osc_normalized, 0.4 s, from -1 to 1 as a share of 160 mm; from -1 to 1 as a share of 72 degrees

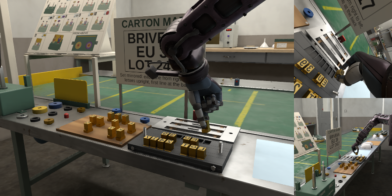R 452 -237 56, -13 -26 -96, 99 -2 -13, 5, tips 13 25 104, 13 50 106, 5 37 55, -8 35 49, -18 34 45. Base. Camera -54 -371 242, 84 48 -24, 49 -87 -1

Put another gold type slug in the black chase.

[0.001, -0.009, -0.003, -0.006, 0.004, -0.004, 1.00, 0.000, 0.000, 0.000, 0.000, 0.000, 0.000, 0.000, 0.000, 0.000, 0.000, 0.000, 0.000, 0.000, 0.000, 0.000, 0.000, 0.000, 0.000]
